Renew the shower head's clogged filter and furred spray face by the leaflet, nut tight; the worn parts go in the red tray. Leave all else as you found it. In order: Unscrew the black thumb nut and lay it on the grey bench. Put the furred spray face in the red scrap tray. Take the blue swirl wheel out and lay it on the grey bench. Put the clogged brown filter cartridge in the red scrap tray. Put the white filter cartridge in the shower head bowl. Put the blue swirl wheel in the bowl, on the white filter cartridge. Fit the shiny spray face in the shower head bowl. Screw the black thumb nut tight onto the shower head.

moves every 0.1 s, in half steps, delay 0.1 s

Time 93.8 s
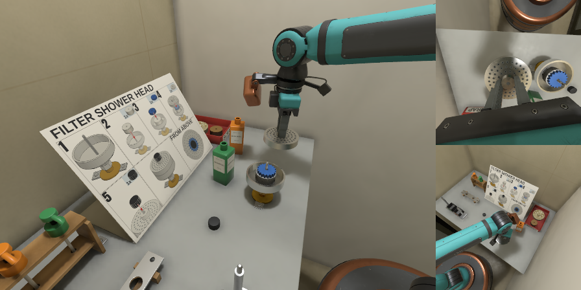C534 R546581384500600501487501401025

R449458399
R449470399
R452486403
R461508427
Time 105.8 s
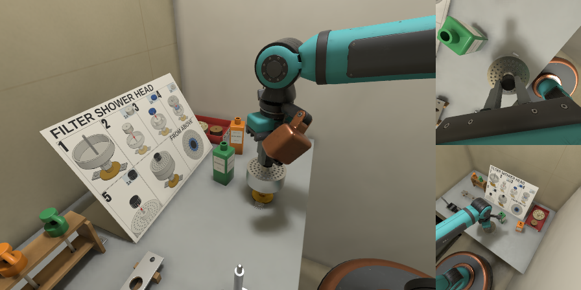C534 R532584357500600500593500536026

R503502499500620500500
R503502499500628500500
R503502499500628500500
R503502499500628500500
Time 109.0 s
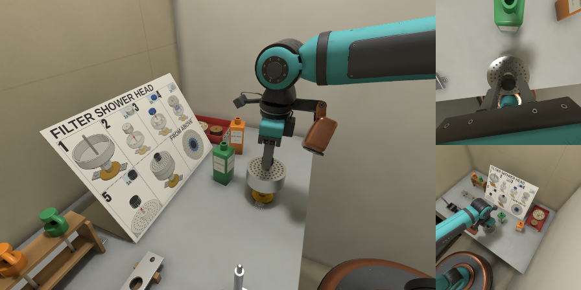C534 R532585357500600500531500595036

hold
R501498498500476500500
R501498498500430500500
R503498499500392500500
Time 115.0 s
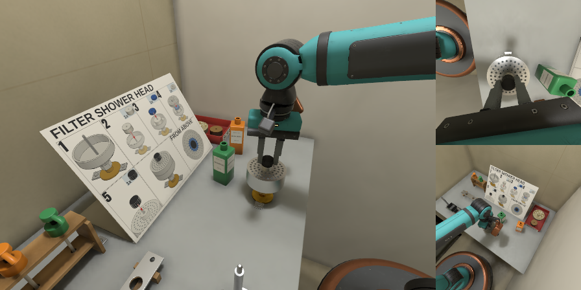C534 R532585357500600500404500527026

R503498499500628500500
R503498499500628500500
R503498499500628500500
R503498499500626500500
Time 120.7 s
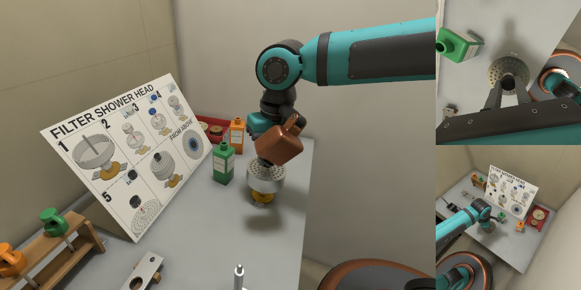C534 R532585357499600500599501513026

R503498499498628499500
R503498499500628500500
R503498499500628500500
R503498499500626500500
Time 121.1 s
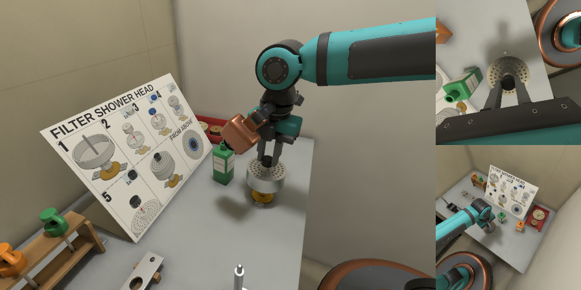C534 R532585357499600500576500435026

R503498499498626499500
R503498499498626499500
R503498499498628499500
R503498499498628499500
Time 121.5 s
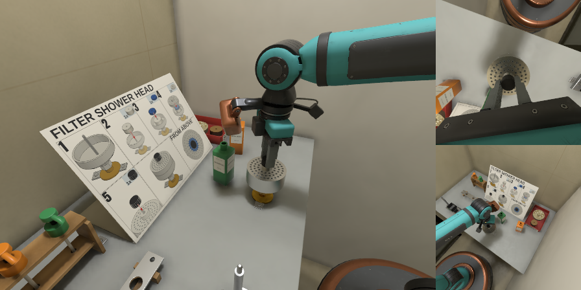C534 R532585357500600500503500400026

R503498499500628500500
R503498499500626500500
R503498499500626500500
R503498499500626500500
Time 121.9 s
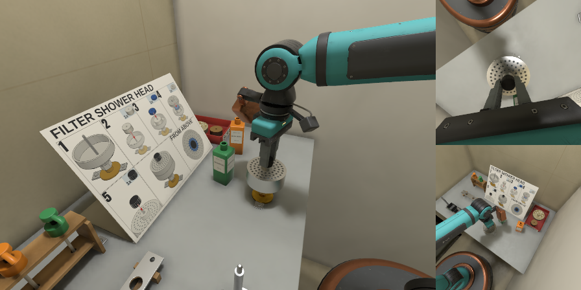C534 R532585357500600500428500431026

R503498499500628500500
R503498499500628500500
R503498499500628500500
R503498499500626500500
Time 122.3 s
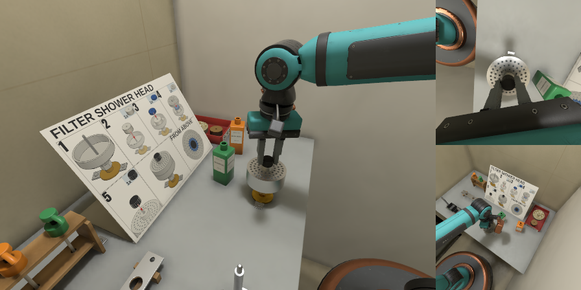C534 R532585357500600500400500507026

R503498499500626500500
R503498499500628500500
R503498499500628500500
R503498499500628500500
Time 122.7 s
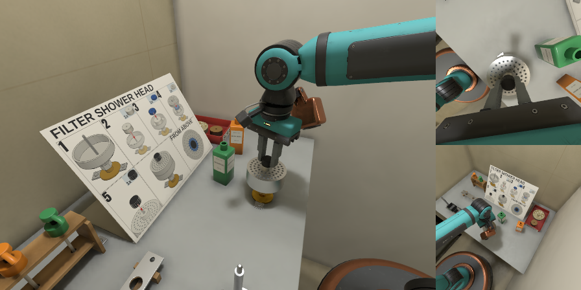C534 R532585357500600500438500579026

R503498499500626500500
R503498499500618500500
R503498499500580500500
R503498499500538500500
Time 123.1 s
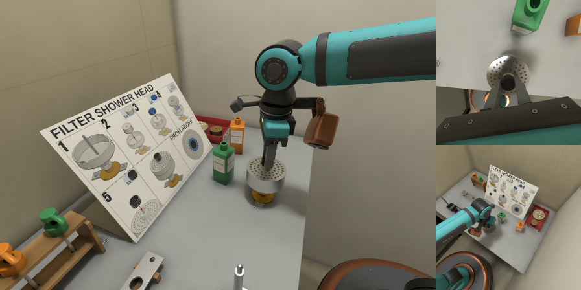C534 R532585357500600500515500599026

hold
hold
hold
R503498499500498500510
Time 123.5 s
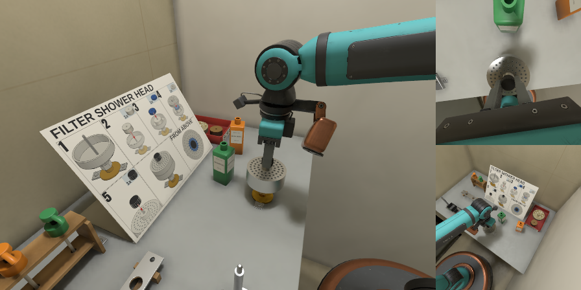C534 R532585357500600500532500595026

R503498499500498500508
hold
hold
R500498500500476500500
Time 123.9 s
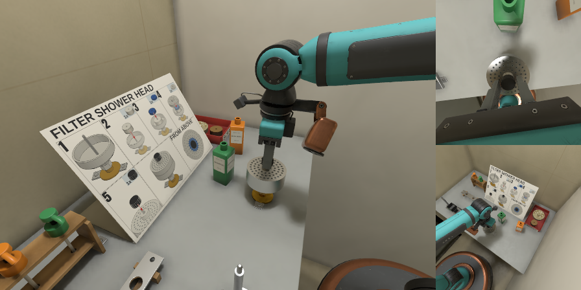C534 R532585357500600500531500595034

R500498500500432500500
R501498498500394500500
R501498498500376500500
R503498499502372501500
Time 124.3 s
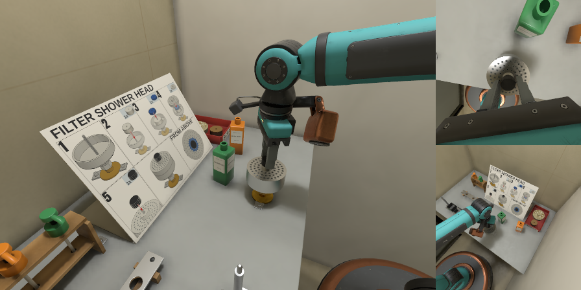C534 R532585357500600500485500599034

R503498499502372501500
R503498499500372500500
R501498498500372500500
R500498500500374500500
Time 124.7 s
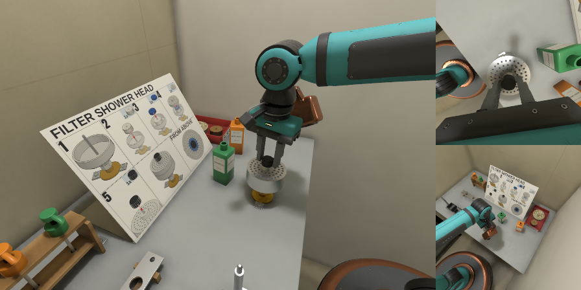C534 R532585357500600500416500555034

R501498498500374500500
R501498498500374500500
R501498498499372502500
R503498499501372503500
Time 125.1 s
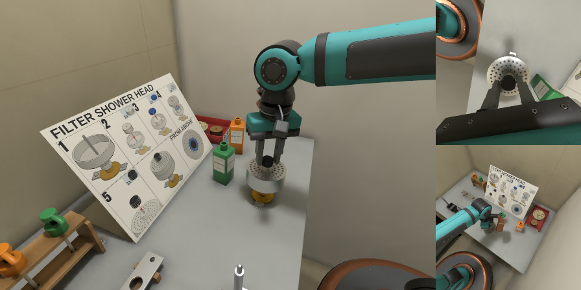C534 R532585357501600500403501475034

R503498499501372503500
R503498499502374501500
R501496498500374500500
R501496498500374500500
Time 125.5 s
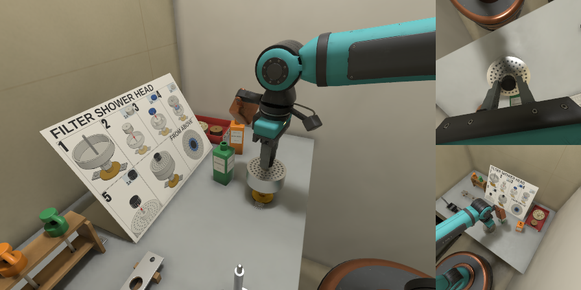C534 R532585357500600500454500411034

R503498499500374500500
R502498501500372500500
R502498501500372500500
R500498500500374500500
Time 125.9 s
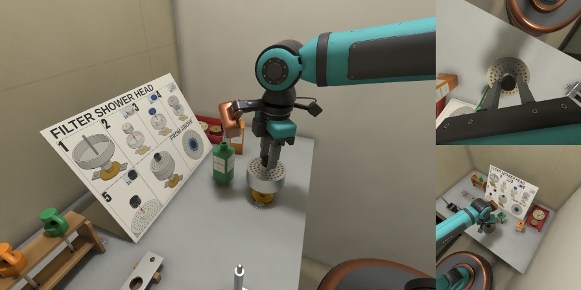C534 R532585357500600500535500406034

R501498498500374500500
R501498498498374499500
R503498499498372499500
R503498499500372500500
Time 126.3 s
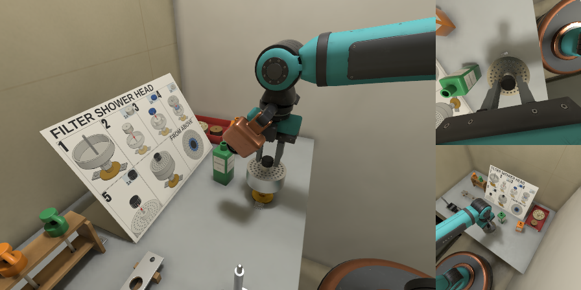C534 R532585357500600500593500463034

R503498499500372500500
R501498498500374500500
R500498500500374500500
R501498498500398500500
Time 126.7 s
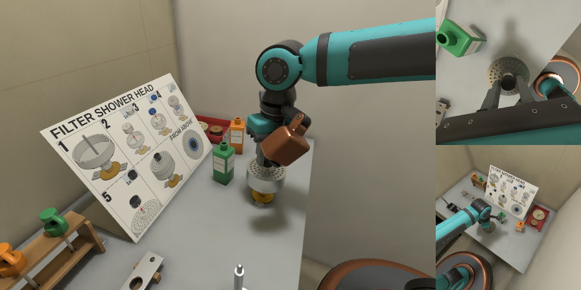C534 R532585357500600500590500544034

R503498499500442500500
hold
hold
R501498498500500500466
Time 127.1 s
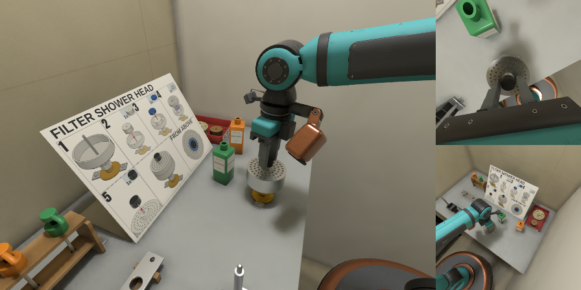C534 R532585357500600500568500573034

hold
hold
hold
R503498499500526500500
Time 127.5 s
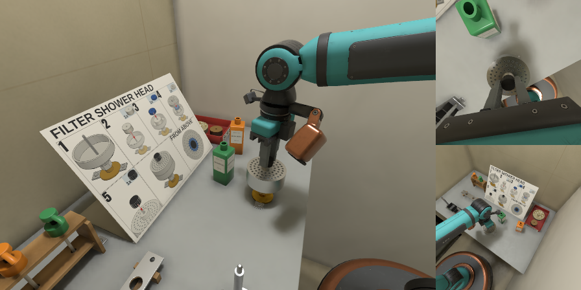C534 R532585357500600500568500573026

R503498499500570500500
R503498499500608500500
R503498499500624500500
R503498499500628500500
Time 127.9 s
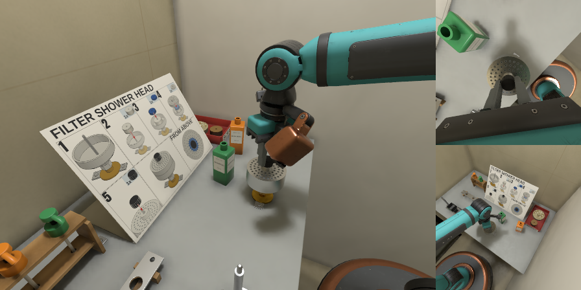C534 R532585357499600500594500533026

R503498499498628499500
R503498499498628499500
R503498499498626499500
R503498499500626500500
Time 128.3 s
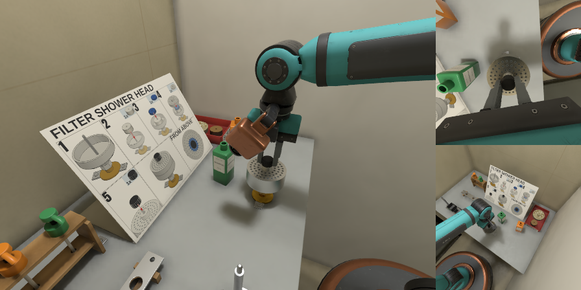C534 R532585357499600500588500452026

R503498499501626498500
R503498499500628500500
R503498499500628500500
R503498499498628499500
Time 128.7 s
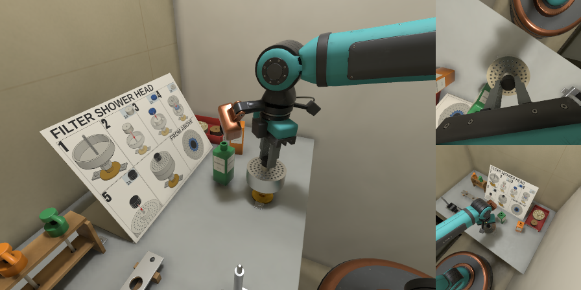C534 R532585357499600500524500403026

R503498499498626499500
R503498499498626499500
R503498499500626500500
R503498499500628500500
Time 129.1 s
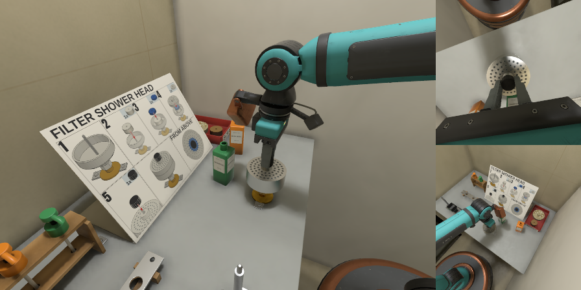C534 R532585357500600500444500417026

R503498499498628499500
R503498499498628499500
R503498499500626500500
R503498499500626500500
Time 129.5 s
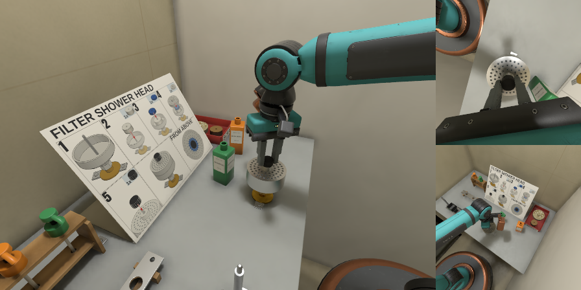C534 R532585357500600500401500486026

R503498499500628500500
R503498499500628500500
R503498499500628500500
R503498499500626500500
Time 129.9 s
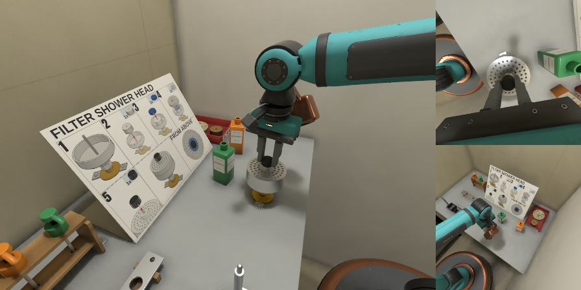C534 R532585357500600500423500564026

R503498499500626500500
R503498499500626500500
R503498499500628500500
R503498499500602500500
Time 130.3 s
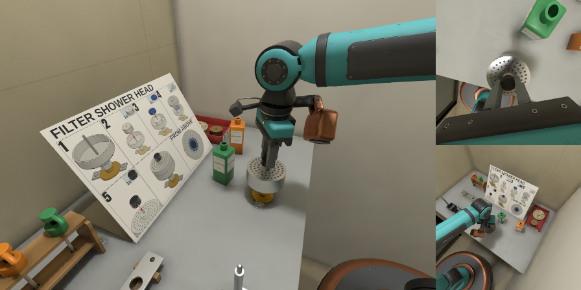C534 R532585357500600500496500600026

R503498499500558500500
hold
hold
hold
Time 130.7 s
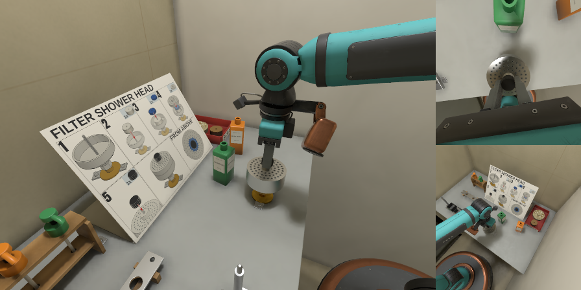C534 R532585357500600500532500595026

R503498499500500500510
R503498499500500500508
hold
hold
R500498500500492500500
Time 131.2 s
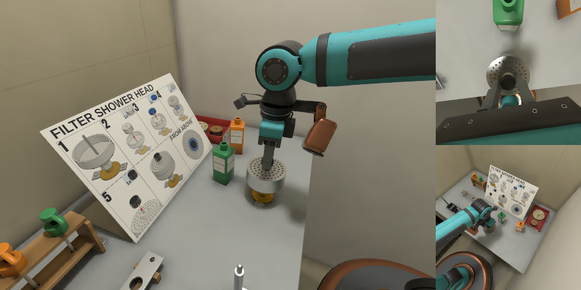C534 R532585357500600500532500595034

R500498500500452500500
R500498500500410500500
R501498498500382500500
R503498499502374501500
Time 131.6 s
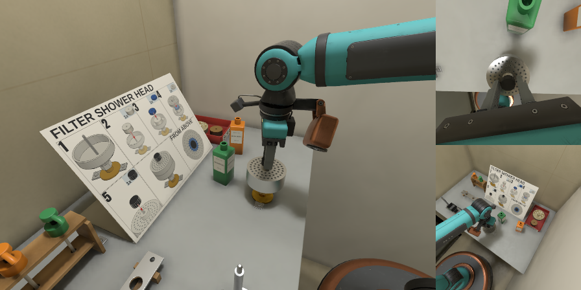C534 R532585357500600500505500600034

R503498499502372501500
R503496499500374500500
R501498498500374500500
R501498498500374500500
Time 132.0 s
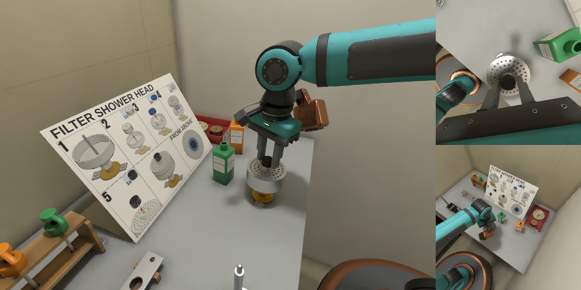C534 R532585357500600500430500571034

R501498498502374501500
R501498498500374500500
R503498499500374500500
R503498499499372502500
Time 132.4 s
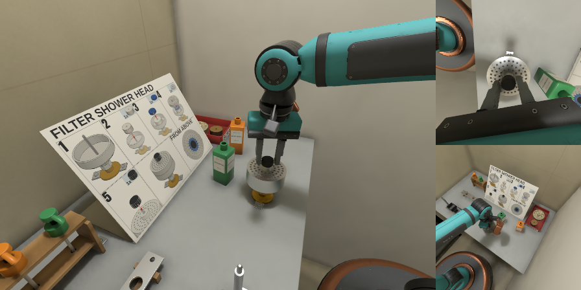C534 R532585357500600500400500496034

R503498499499372502500
R501498498501374503500
R500498500502374501500
R501496498500374500500
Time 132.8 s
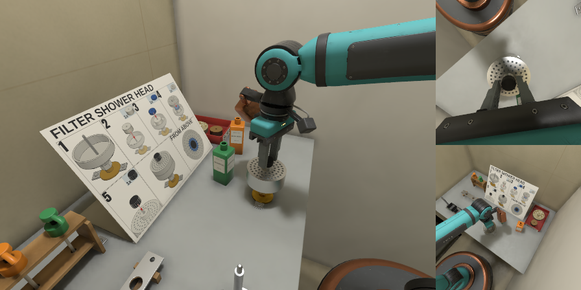C534 R532585357500600500436500423034

R503498499500374500500
R503498499500374500500
R503498499499374502500
R501498498500374500500
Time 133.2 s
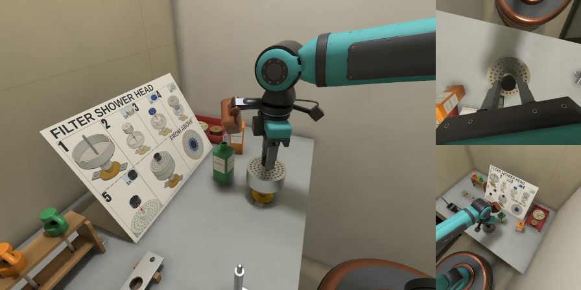C534 R532585357500600500513500401034

R500498500500374500500
R500498500500380500500
R503498499500418500500
R503498499
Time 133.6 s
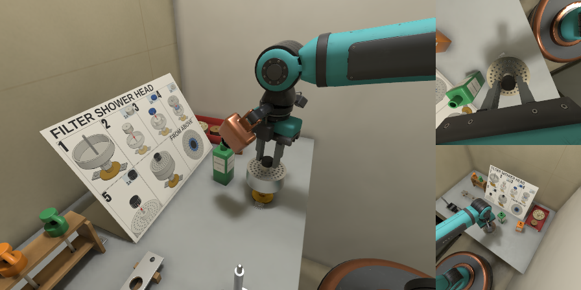C534 R532585357500600500582500442034

hold
R500498500498500499465
hold
hold
